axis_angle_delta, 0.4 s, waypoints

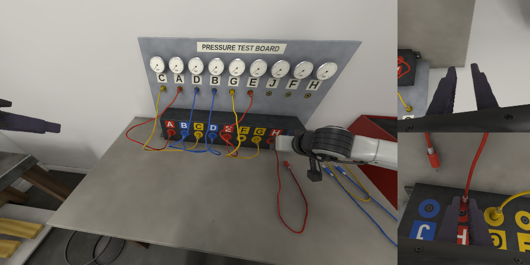R 502 -351 69, 63 -13 -77, 21 98 0, 14. L 442 369 264, 64 -1 -77, 0 100 0, 26. Base. Head -4 42. Camera 153 -6 485, 74 -5 -67, -7 -100 0

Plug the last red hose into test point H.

right position: 1.7 -0.3 0.0; gripper: 0.0
left position: 0.0 0.0 0.0
base: 0.0 0.0 0.0
head: -0.1 0.0
